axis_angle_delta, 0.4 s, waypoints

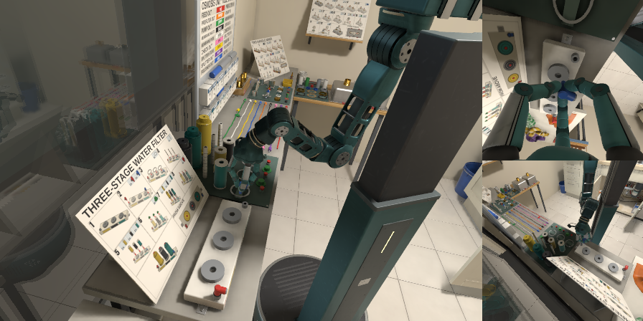R 78 400 126, -16 16 -97, -73 -68 1, 8, tips 0 -11 149, 11 6 149, -12 7 149. Base. Camera -564 664 697, 77 -30 -56, -31 -95 9

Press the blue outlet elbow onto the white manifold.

position: 0.7 -2.2 -4.2; rotation: -0.29 -0.58 0.76 19.8; gripper: 4.6; thumb: 0.0 3.5 -2.9; index: -4.2 -2.3 -4.8; middle: 4.3 -2.5 -5.0
base: 0.0 0.0 0.0
